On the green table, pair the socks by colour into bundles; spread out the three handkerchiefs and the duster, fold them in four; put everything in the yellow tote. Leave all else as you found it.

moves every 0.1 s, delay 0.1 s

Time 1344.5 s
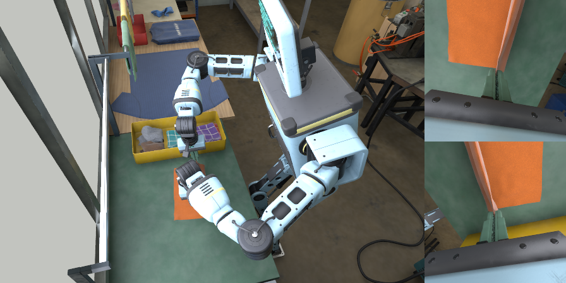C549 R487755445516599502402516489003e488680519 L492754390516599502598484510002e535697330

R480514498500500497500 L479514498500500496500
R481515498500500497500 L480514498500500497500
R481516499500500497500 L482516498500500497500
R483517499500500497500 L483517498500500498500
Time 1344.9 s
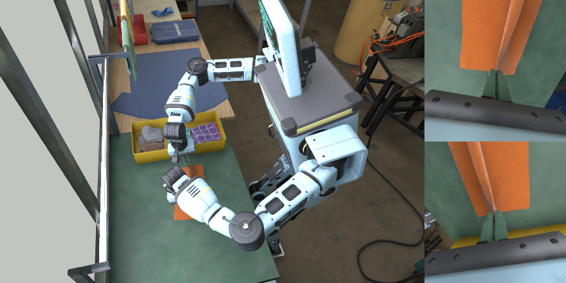C549 R478761444522598502403522490003e488685514 L483760389522597502597478510002e530699337

R485517499 L485517498500500498500
R488516498501500499500e501507489 L487516499500500498500
R491513499501500499500e500505489 L490513499
R493509499500500499500 L493509499
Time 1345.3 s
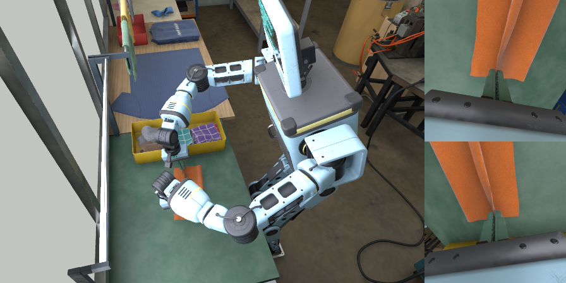C549 R472768443525597503404525490003e488690509 L477768388526597503596474510002e527702344

R497505500 L497505499500500500500
L499502500
hold
hold
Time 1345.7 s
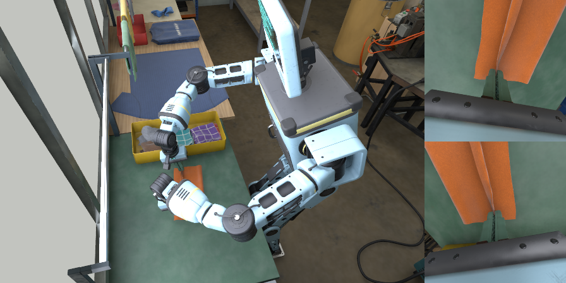C549 R471770443525597503404525490003e489692507 L475769388526597503596474510002e526703345

hold
R498500500500500500510 L499500500500500500510
R496500500500500501522 L497500500500500501522
R493500499 L493500500500500502500
R490499499500501503511 L490500499500500503511
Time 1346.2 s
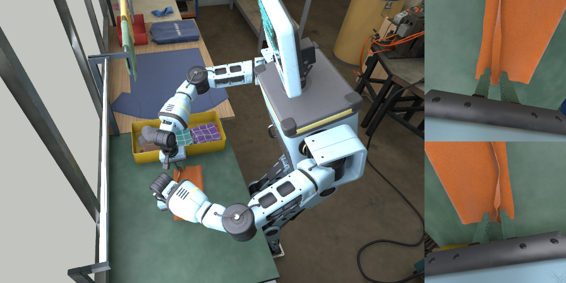C549 R470770443524597503404525490025e489692507 L474769388525597503596475510024e526703346

R486499498500501506500 L485500498500500506500
R484497498500501508503 L483497498499500509503e499493499
R489490498499502508500 L489490499499500509500
R496482498499505508500 L495482498499500508500
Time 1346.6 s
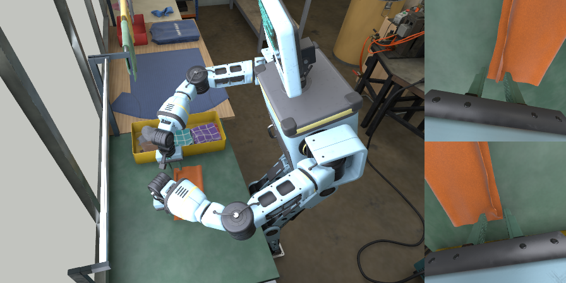C549 R464768442516599502402516491034e489690506 L468768387515599502598485510034e525702346

R500480499500508507500 L499480498500499507500
R500480499500511505504 L500478498501499506504
R501483499500514503500 L502481495501499505500
R503485499501516501500e499487503 L503483494501499505500
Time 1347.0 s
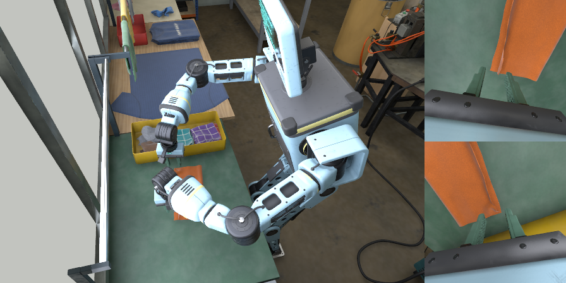C549 R464760441507600500400507505038e488685510 L468760386505600502599495511038e527698341

R504487500501517501500 L504484492502499505500
R505487500501517501500 L505484490502498505503
R506488501500517501500 L506484487502498505500
R508489501500517501504 L507485486502499505500
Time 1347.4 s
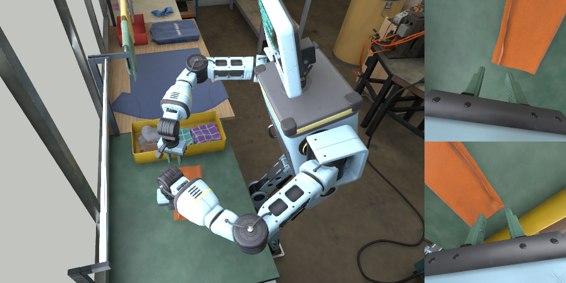C549 R465754441504600500405504530038e488680511 L470753382497600504599503513041e532696333

R509491502501518502500 L509487484502499505500
R510491502501517502500 L510488483502498505500e518492479
R510494502500516501500e501492506 L510490483502498504500
R509496502500514501500e501493504 L509491484502499504503
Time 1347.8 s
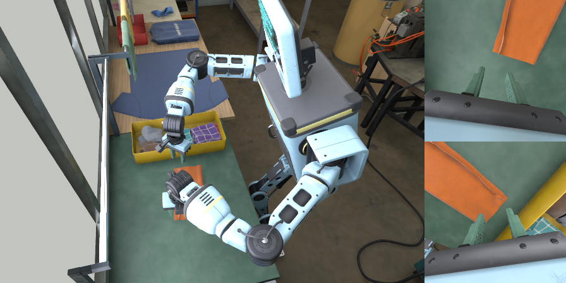C549 R470750442501600500415501553042e488677514 L474747375489599507598510516041e539693324

R507497502501511500500e500495501 L507493487501499503500
R506499502501508500503 L505496491
R503500501500504500500 L503498495500500501500
hold
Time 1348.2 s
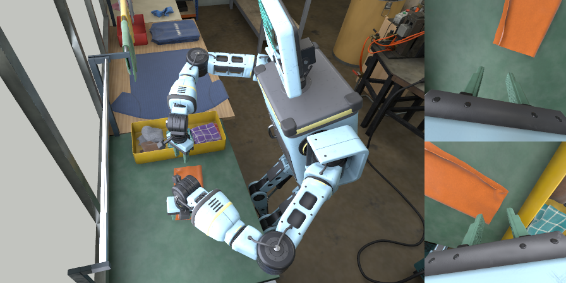C549 R473749443501600501425500566045e488675516 L477744370485599508598513517044e546691319

hold
hold
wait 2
R501500500500502500500 L500502504500500499497
R501501500500505500500 L500505509500500499492
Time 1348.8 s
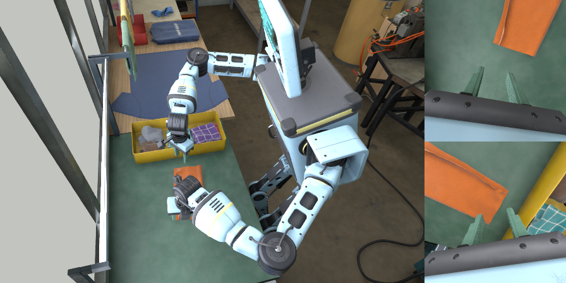C549 R472749443501600500425500566045e488675516 L477744370485599508598514517044e546691318

R501502500500508500500 L500509514499500498500
R501503501499510500500 L500512518499501498494
R502504501499511500500 L500515520499501498500
R502504501500512500500 L500517520498501498493
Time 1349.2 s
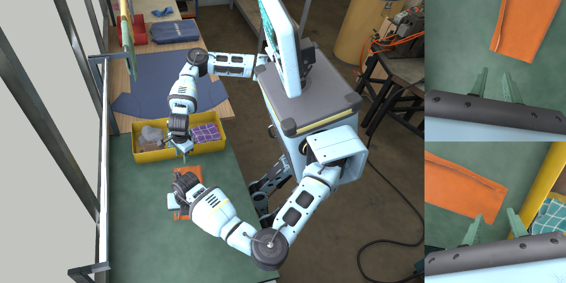C549 R473750443501600500434501575045e488675516 L477749377488599507598511516030e543693321

R503505501500513500500 L500518519498501497500
R503506501499513500500 L499519518499501497494
R503506501499513500500 L498520516499500498500
R503506501499513500500e500500501 L497521515498500498496
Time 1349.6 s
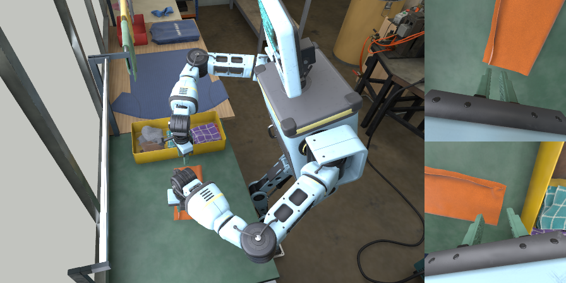C549 R474753444500600499449501586045e488677517 L476757385492600505599507515017e537697328

R504506501499514499500 L497521513498501497500
R504506502499515499500 L496523512498502496500
R504507502499516500500 L496524510498502496500
R504508502499516500500 L494522508498501496500
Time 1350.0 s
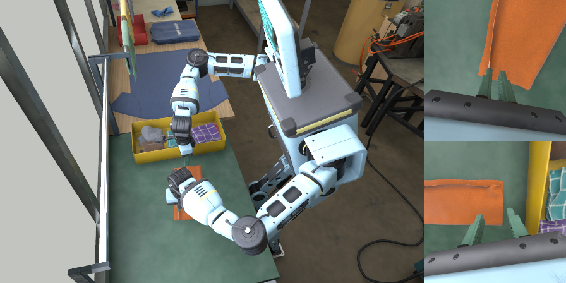C549 R476755444501600498467502594045e488677518 L475765390496600502599503513013e532702335

R504506501498512500500 L486514504e489501518
R503505501499508500500 L478506500
R502504500499505499500 L478498497500500501500
R502505500499503499500 L484494496501500502503
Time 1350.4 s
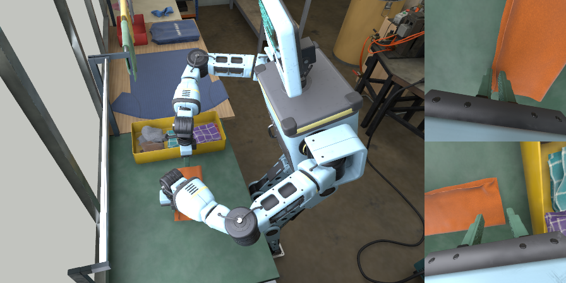C549 R477757445500600496485504599045e488679520 L469771392500600501599500512013e528703342

R501503500500502500500 L491483494502500504500
R502504501 L498475492502500505504
R502504500 L502475491502499505500
R501504500 L504479490503498504504
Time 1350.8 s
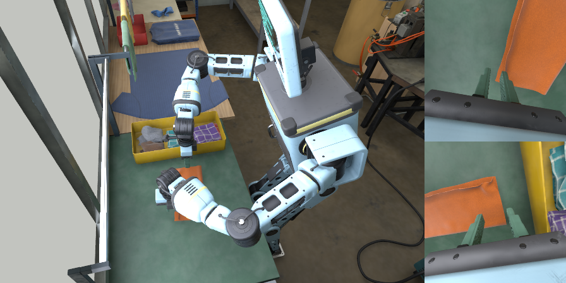C549 R478760445500600496488504599045e488680520 L465764389494600503599505512020e528700340

R500504500 L504481489503498504500
R500504500 L504481487502498504503
R501504500 L506482485502498503500
R501504500 L507482483502498503504
